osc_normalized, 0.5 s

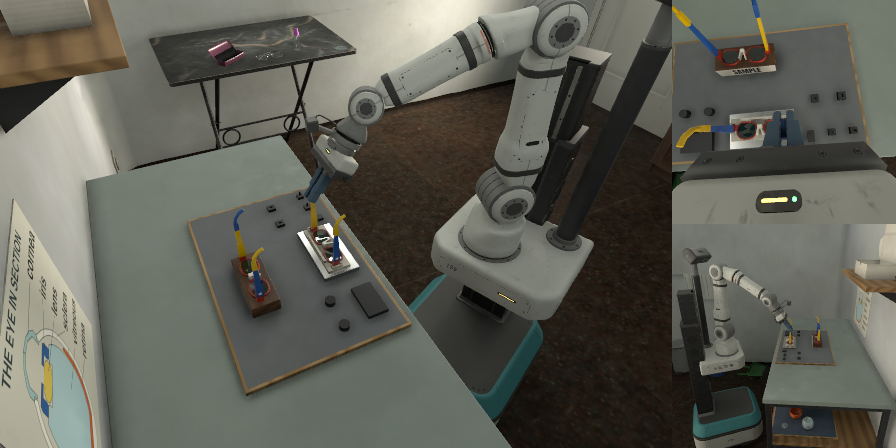R 438 -292 139, 51 -23 -83, -41 -91 0, 7. Base. Camera 987 247 741, -57 -48 -67, -65 76 0

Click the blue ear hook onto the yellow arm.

[0.022, -0.010, -0.103, 0.000, 0.000, 0.000, 1.00, 0.000, 0.000, 0.000]
